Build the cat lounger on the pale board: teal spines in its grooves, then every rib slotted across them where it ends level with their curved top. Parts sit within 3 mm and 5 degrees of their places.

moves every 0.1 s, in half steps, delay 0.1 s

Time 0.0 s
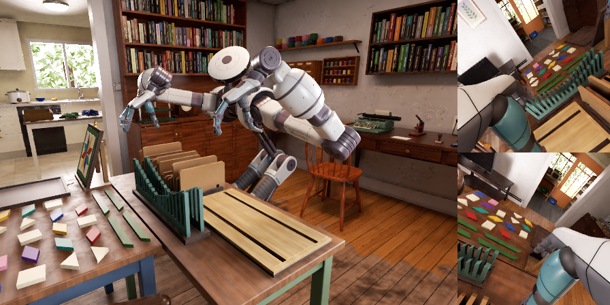C515 R397551561500600500415500447119t521486652i530630654m506630655e371516679 L503540486500600499586500552119t521514652i530370654m506370654e609561514

hold
R500494500e498510496 L500496500
R500484500e498530487 L500484500e491496495
R500472500e499532485 L500470500e489484496
R500456500e504516485 L500456500e492468497
R504452503e506510481 L502452504500500500500e494462496
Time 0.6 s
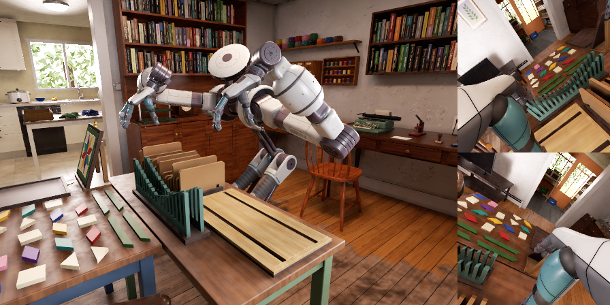C515 R397546561500600500415500447119t521486652i530630654m506630655e371520677 L503535486500600499586501552119t521514652i530370654m506370654e607560513

R503448501e507504483 L501448502e493458495
R500452500501500502500e508496485 L500450500e494458496
R499454498e509490487 L499452498e496458496
R500460500e508486489 L500458500e497464499
R500460500e507486492 L500458500e497464499
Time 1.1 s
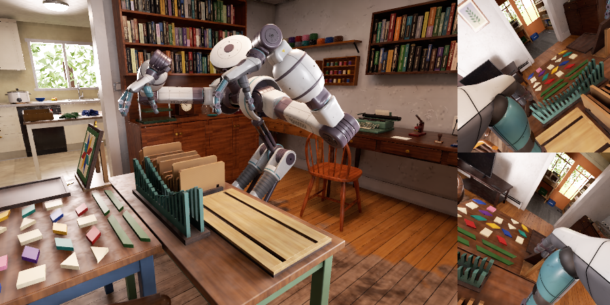C515 R397532561500600500415500447119t521486652i530630654m506630655e373520673 L503521487500600499586501552119t521514652i530370654m506370654e605548512

R500456500e509484491 L500456500e497460499
R500454500e511484490 L500454500e497460499
R500456500e510486488 L500456500e497462499
R500460500e512490488 L500456500e497462499
R500464500e513496487 L497462499e496464500
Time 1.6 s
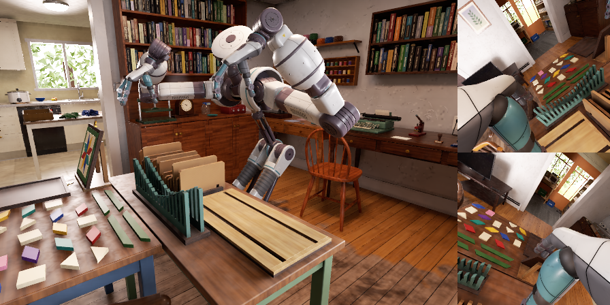C515 R397519561500600500415500447119t521486652i530630654m506630655e376516669 L503508487500600499586501552119t521514652i530370654m506370654e604535511

R500472500e514500488 L497470499e496472502
R499486498e515516486 L499484498e495486503
R499500498502500499500e511526486 L499498498e496500500
R499506498 Le497504499
hold
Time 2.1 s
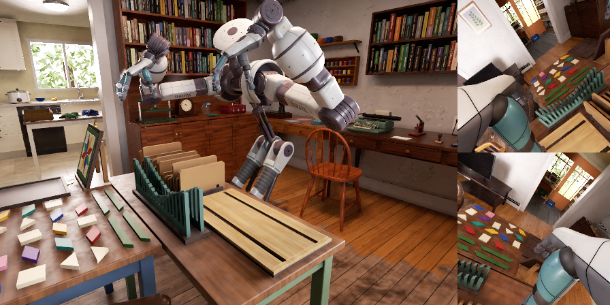C515 R397516561501600500415501447119t521486652i530630654m506630655e379518667 L503505486500600499586500552119t521514652i530370654m506370654e603532512

L501494502500500500500
hold
hold
B499504503
B498509508
